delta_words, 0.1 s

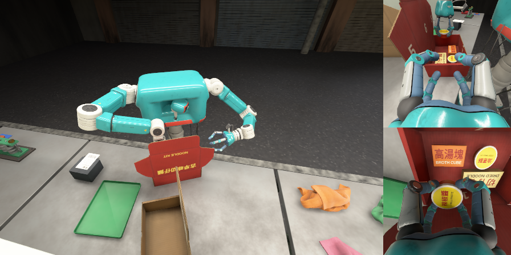R -163 715 621, 3 100 -5, 85 -5 -52, 47, tips 0 -29 123, 30 0 123, 0 31 123, -31 0 123. L 108 668 698, -95 22 -21, -30 -68 67, 44, tips 0 28 123, 29 0 123, 0 -29 123, -29 0 123. Base. Camera 1619, -1 62 78, 100 1 0

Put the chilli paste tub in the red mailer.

R right 2 down 40 near 9 tipaway 0 close 15t500511496i486500495m500484495r516500495 L right 0 close 1t500500500i499500500m500501500r499500500 B500500500
